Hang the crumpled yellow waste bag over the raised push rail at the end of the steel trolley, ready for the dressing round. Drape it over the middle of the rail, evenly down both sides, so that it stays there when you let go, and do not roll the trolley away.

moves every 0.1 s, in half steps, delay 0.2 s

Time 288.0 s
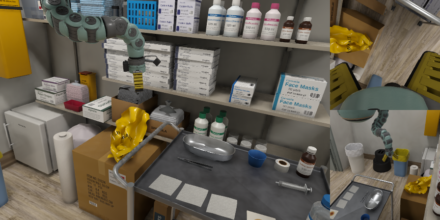C523 R475571476507599510517509402087e438515449

hold
R499492515502496496500
R499480539505490489500
R499470564510482485500
R498464579511478481500
R498458588513476477500
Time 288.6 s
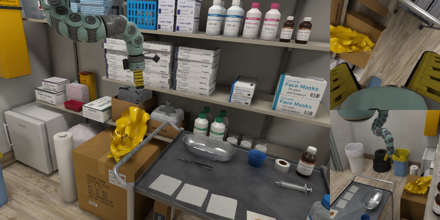C523 R475567484513598514525510404087e437514451

R497458590515476478500
R496458587515476478500
R495460586512476479500
R490458586512474479500
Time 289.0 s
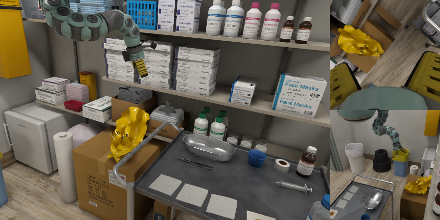C523 R475558502525593526543514411087e437513456

R488458587513476477500
R478458585515476478500e503488526
R467458584515476478500e503486526
R458458584512478479500e498490532
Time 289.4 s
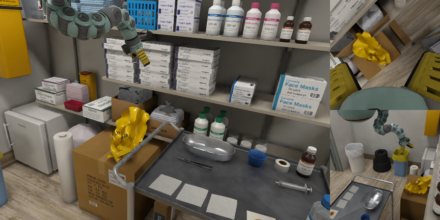C523 R472549520533586540560513421087e438511463

R453460584512478479500e495496538
R453460582514478480500e493498539
R449460580512476479500
R448458582512476479500
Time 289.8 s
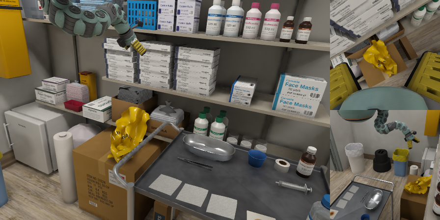C523 R463541538538576553574510433087e438510471

R449458580512478479500
R452462573513480482500
R458468564510482483500
R471478544508488488500
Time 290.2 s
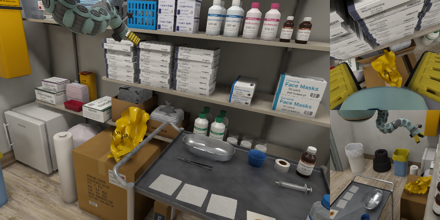C523 R452532554539566565585503447087e437508481

R486490520504494495500
hold
hold
R501500498
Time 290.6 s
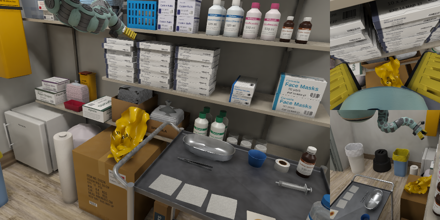C523 R448530560538561569588500452087e437507485

hold
hold
R500504500e496510503
R500510500e496516503
R500518500e499520502
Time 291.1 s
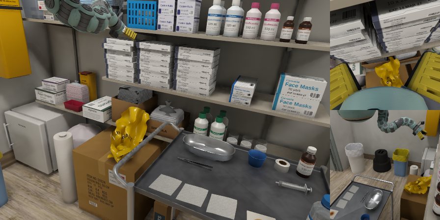C523 R449530560538561569588500452087e436508485

R500522500e500522500
R500530500e500530500
R500536500e500536500
R500544500e500542500
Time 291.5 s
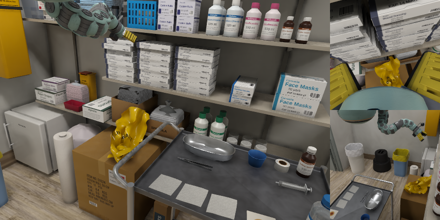C523 R449535560538561569588500452087e436513485

R500548500e500544500
R500554500e498548499
R500550500e498546499
R501544498e500544500
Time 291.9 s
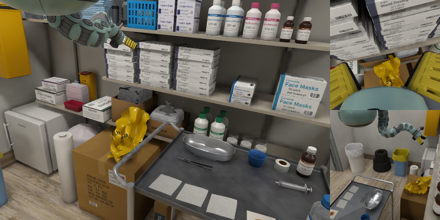C523 R449545560538561569588500452087e436522485

R501542498e500542500
R500540500e500540500
R500540500e500540500
R500542500e500542500
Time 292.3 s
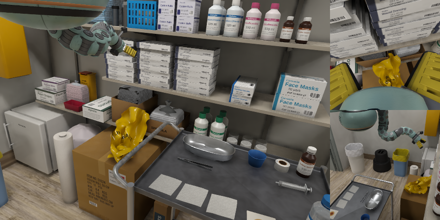C523 R449554560538561569588500452087e436531484

R501542498e500542500
R500540500e500540500
R500542500e500540500
R500542500e500542500
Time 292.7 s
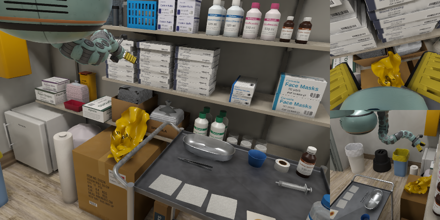C523 R449562560538561569588500452087e436539484

R500540500e500542500
R500540500e502542501
R500544500e500544500
R500544500e500544500
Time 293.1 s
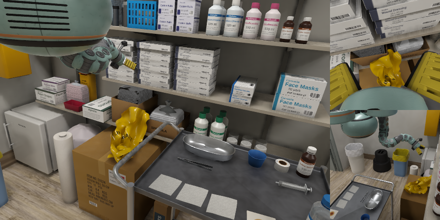C523 R448571560538561569588500452087e436548484

R500546500e500544500
R500544500e500544500
R500542500e500544500
R500544500e500544500
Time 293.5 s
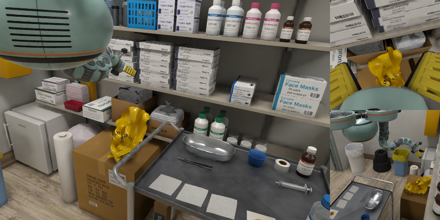C523 R449581560538561569588500452087e436558484

R500544500e500544500
R500542500e500542500
R500544500e500542500
R500544500e500542500
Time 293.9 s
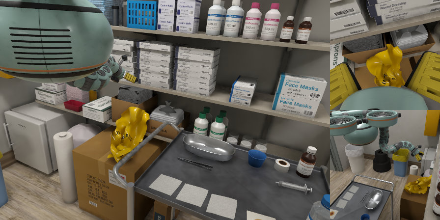C523 R448590560538561569588500452087e436567484

R500540500e500542500
R500540500e500542500
R500540500e500542500
R500542500e500542500
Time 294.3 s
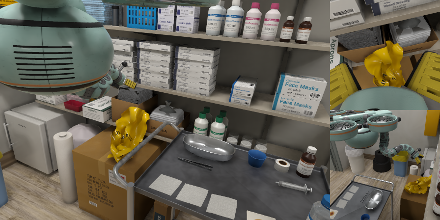C523 R449599560538561569588500452087e436576484

R500542500e500542500
R500544500e500542500
R500542500e500542500
R500542500e500542500
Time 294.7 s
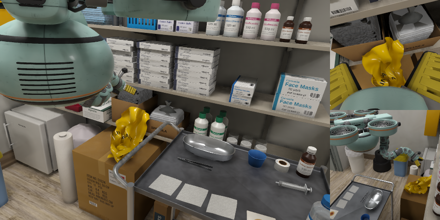C523 R449608560538561569588500452087e436584484

R500542500e500542500
R500544500e500542500
R500540500e500542500
R500542500e500542500
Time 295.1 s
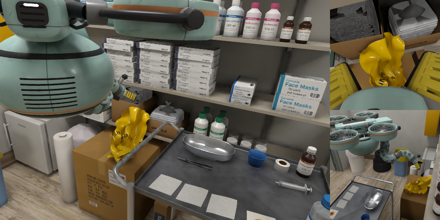C523 R449616560538561569588500452087e436593484

R500542500e500542500
R500538500e500540500
R500532500e502538501
R500528500e502534501
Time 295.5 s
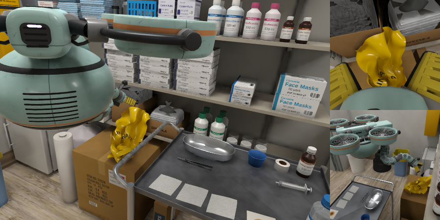C523 R448625560538561569588500452087e436602485

R500522500e502526501
R500512500e500514500
hold
R499502502
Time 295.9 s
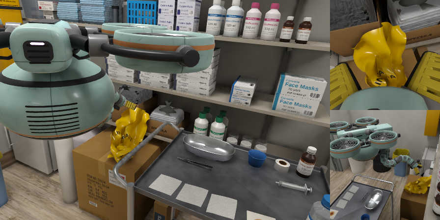C523 R449629560538562569588500452087e436607485

hold
hold
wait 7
R500504500
R500514500e500516500
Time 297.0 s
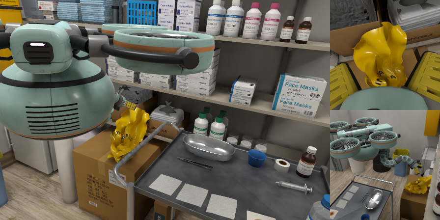C523 R449630560538561569588500452087e436607485

R501532498e500532500
R501546498e501542498
R500546500e500544500
R500540500e501542503
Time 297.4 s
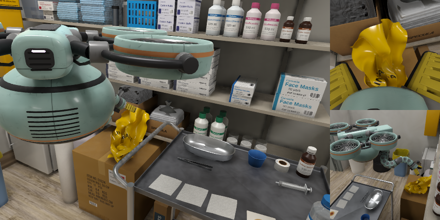C523 R449636560538561569588500452087e436613485

R500526500e502530501
Re502512501
hold
hold
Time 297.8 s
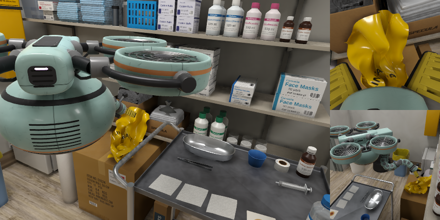C523 R449641560538561569588500452087e436619485

hold
hold
R508512521500498500500
R515522543500496500500
R523532559498494499500
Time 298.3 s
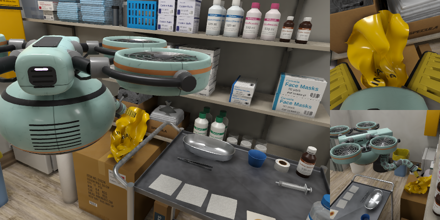C523 R449641560538561569588500452087e437619486

R526534567500494500500
R526534566
R523532559500498500500
R520528551
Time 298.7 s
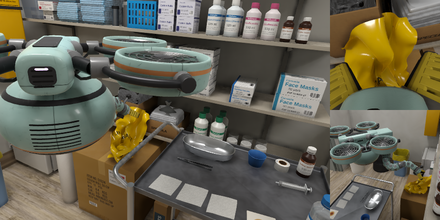C523 R454648573535562570589500455087e437621497

R516524541
R514518531
R511514523
R506510512
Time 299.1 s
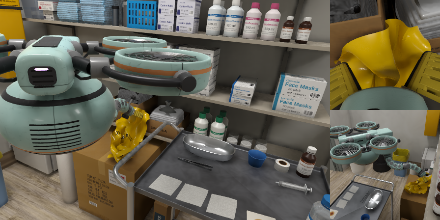C523 R459654583535562571590500456087e435622507

R500504504500500500500
hold
hold
hold
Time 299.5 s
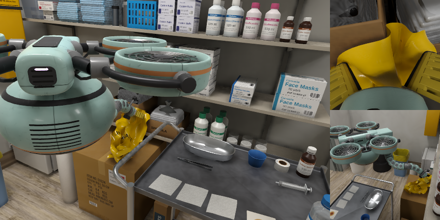C523 R460655585535562571590500456087e434622509

hold
R500500500500500500460
R500500500500500500460
R500500500500500500460
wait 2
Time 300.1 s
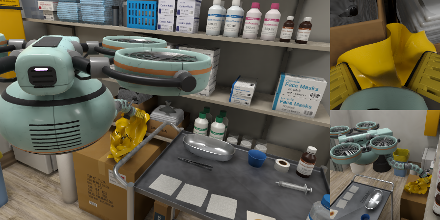C523 R460655586535562571590500456087e434622508

R500500500500500500460
R500500500500500500460
R500500500500500500460
R500500500500500500460
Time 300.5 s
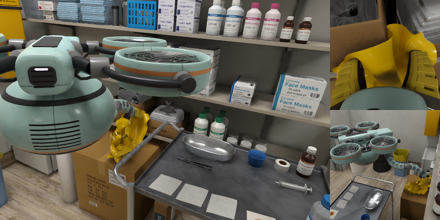C523 R460655586535562571590500456060e434622508

R500500500500500500460
R500500500500500500490
R500500500500500500490
R500500500500500500490
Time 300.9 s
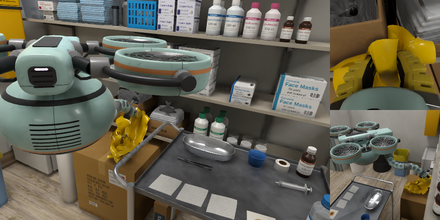C523 R460655586535562571590500456025e434622508

R500500500500500500491
R500500500500500500491
R500500500500500500493
hold
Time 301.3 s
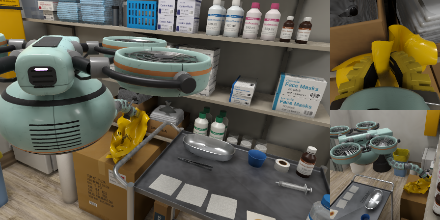C523 R460655585535562571590500456009e434622508

hold
R500500500500500500488
hold
hold
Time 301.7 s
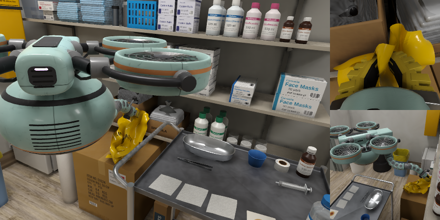C523 R460655585535562571590500456007e434622508

hold
hold
hold
hold
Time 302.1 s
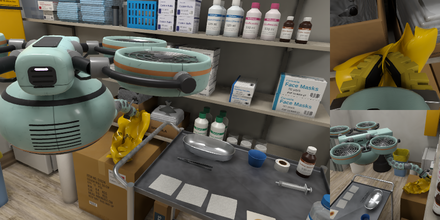C523 R459655585535562571590500456000e434622508

hold
R495488482
R487478463
R479474446
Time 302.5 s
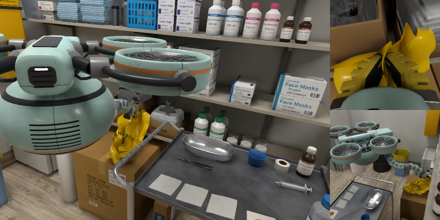C523 R459654584535562571590500456000e434622507

R475474437500502500500e513496440
R475476431496506503500e508494442
R481482427490510506500e506490450
R488490423485514508500e504488458
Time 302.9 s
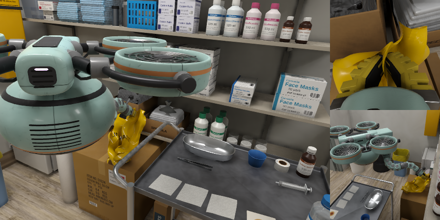C523 R454649572536562570589500454000e437620495

R492494423482516509500e502490463
R493496430484516510500e498494471
R495498445487514509500
R497500470490508506500
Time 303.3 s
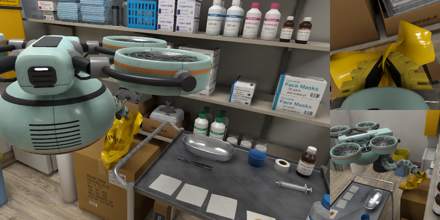C523 R451646556539571559584500445000e437618486

R501500489
hold
R500500500
hold
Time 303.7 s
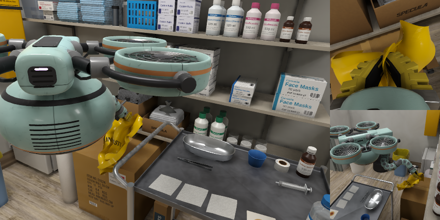C523 R451646552539574554582500442000e437618485

hold
R500496500
R500488500e498490499
R500482500e498482499
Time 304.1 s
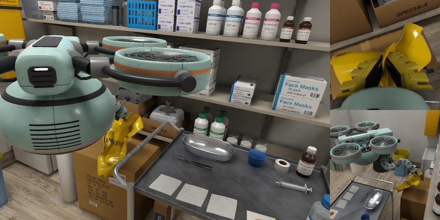C523 R451646552539575554582500442000e437618485

R500476500e498474499
R500470500e500468500
R500462500e500462500
R500458500e500458500
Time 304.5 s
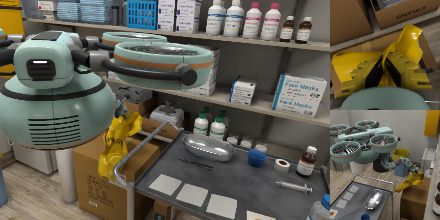C523 R451641552539575554582500442000e437613485

R500452500e500454500
R500446500e502450501
R500444500e503450504
R500450500e502454501
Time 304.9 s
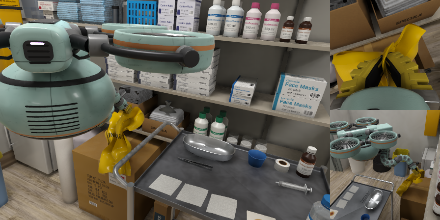C523 R451631552539575554582500442000e437603485

R500458500e500458500
R500460500e500458500
R500458500e500458500
R500460500e500458500
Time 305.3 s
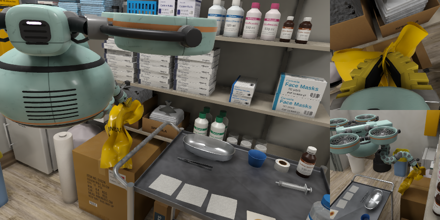C523 R451621552539575554582500442000e437594485

R500460500e500458500
R500460500e500458500
R500456500e500458500
R500458500e500458500
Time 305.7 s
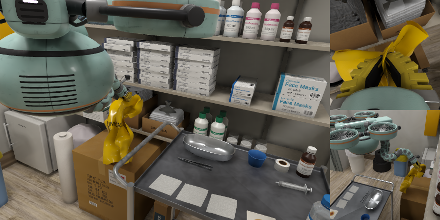C523 R451612552539575554582500442000e437585485

R500458500e500458500
R500460500e500458500
R500456500e500458500
R500460500e500460500
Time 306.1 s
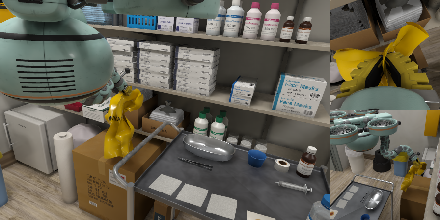C523 R451603552539575554582500442000e437576485

R500462500e500460500
R500462500e498460499
R500454500e500456500
R500454500e500456500
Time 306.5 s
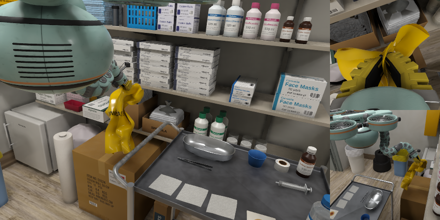C523 R451595552539575554582500442000e437568485

R502458501e500456500
R500458500e500456500
R500458500e500456500
R500456500e500456500
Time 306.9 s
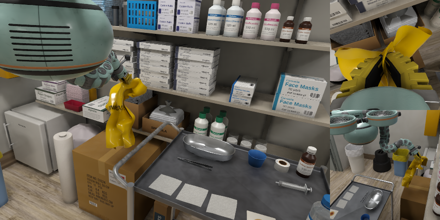C523 R451586552539575554582500442000e437558485

R500454500e500456500
R500456500e500458500
R500458500e500458500
R500458500e500458500
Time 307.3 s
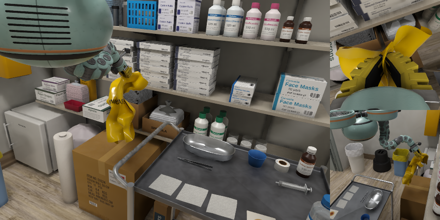C523 R451576552539575554582500442000e437549485

R499456502e500458500
R500460500e500458500
R500458500e500456500
R500456500e500456500
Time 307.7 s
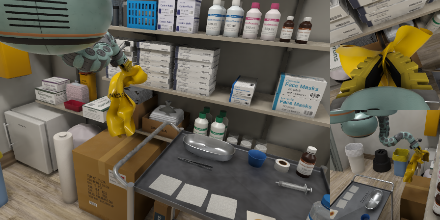C523 R451567552539575554582500442000e437540485

R500456500e500458500
R500458500e500458500
R500460500e500458500
R500458500e500458500
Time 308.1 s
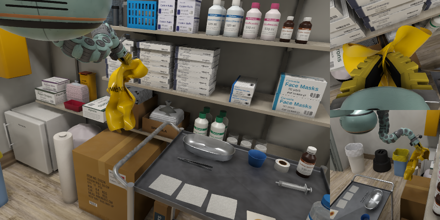C523 R451558552539575554582500442000e437531485

R500460500e498458499
R500464500e499458497
R500470500e497462496
R500476500e499472497
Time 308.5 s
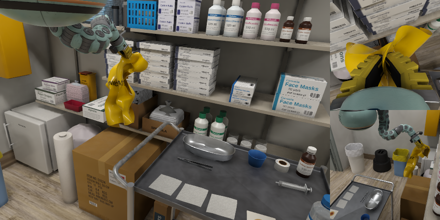C523 R451550552539575554582500442000e437522485

R500482500e500482500
R500490500
hold
hold
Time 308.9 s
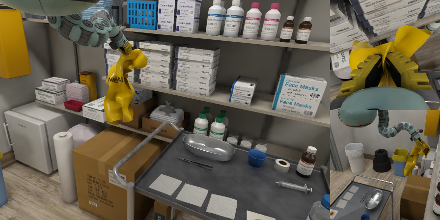C523 R451547552539575554582500442000e437518485

hold
hold
R500496500
R500484500e500484500
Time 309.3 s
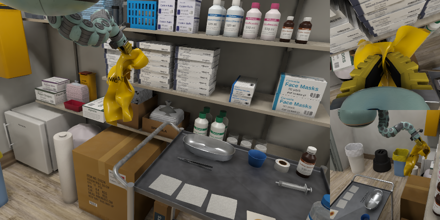C523 R451547552539575554582500442000e437518485

R500468500e499468497
R500454500e500456500
R500446500e502452501
R500448500e501452503
